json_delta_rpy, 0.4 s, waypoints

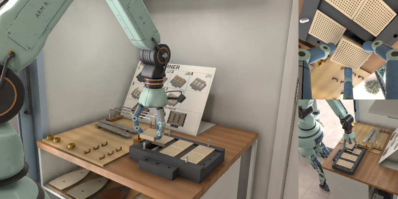R 448 -68 89, 0 1 -100, -100 -8 0, 58, tips 0 -34 146, 33 19 146, -33 19 146. Base. Camera -246 -577 405, 77 59 -24, 61 -79 2

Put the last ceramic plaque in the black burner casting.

{"arm": {"position": {"x": 0.2, "y": -3.9, "z": -19.7}, "rotation": {"roll": -0.3, "pitch": 0.1, "yaw": -3.5}, "grip": 0.30, "thumb": {"thumb_x": 0.0, "thumb_y": 1.8, "thumb_z": -0.4}, "index": {"index_x": -13.5, "index_y": -2.9, "index_z": -2.7}, "middle": {"middle_x": 12.8, "middle_y": -3.0, "middle_z": -3.0}}, "base": {"forward": 0.1, "left": 0.0, "turn_left": 0.0}}
